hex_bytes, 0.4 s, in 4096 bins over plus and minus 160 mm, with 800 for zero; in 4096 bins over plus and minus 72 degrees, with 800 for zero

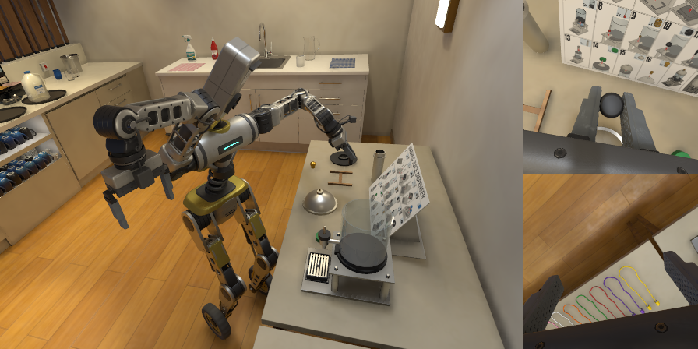R -293 426 539, 0 100 0, 63 0 77, 110. L 330 680 1134, 56 82 -12, -22 1 -98, 22. Base. Camera 941, -4 55 83, 100 8 0

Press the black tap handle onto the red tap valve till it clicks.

8008008008008008000007E4C6B61F74D7F98F7FFA800800800
